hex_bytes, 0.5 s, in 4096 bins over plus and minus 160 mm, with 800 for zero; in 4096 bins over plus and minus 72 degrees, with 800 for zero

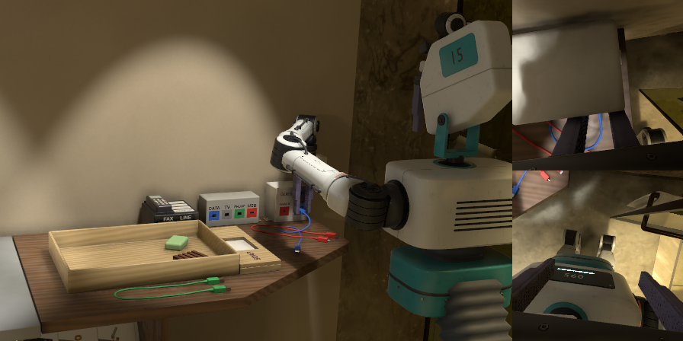R 486 283 1868, 0 100 0, 94 0 35, 128. L 166 599 2155, 0 100 -1, 92 0 39, 26. Base. Camera 642, 1 22 98, 100 -4 0

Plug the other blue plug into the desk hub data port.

8008008008008008000007AB800783800801839CAA800800800
